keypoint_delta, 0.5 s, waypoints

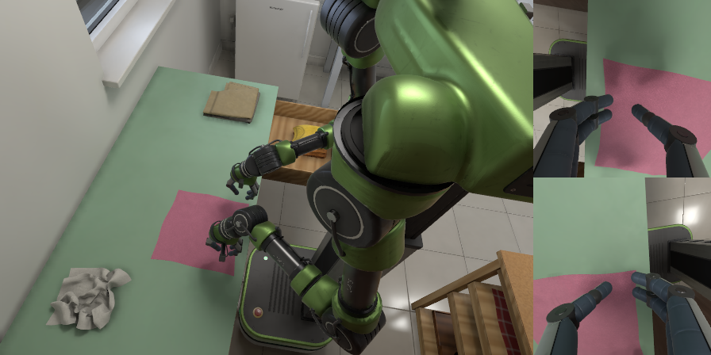R 5 980 613, 0 100 0, 98 0 -19, 26, tips 0 -22 145, 12 21 146, -12 21 146. L -43 981 396, 0 100 0, -100 0 9, 25, tips 0 22 146, 12 -20 146, -12 -21 147. Base. Camera 1190, 8 82 57, 100 -9 0

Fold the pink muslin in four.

R504522479495500499504500502t500500500i500500500m500500500 L515520456495501503504501498t500500500i500500500m500500499 B500500500
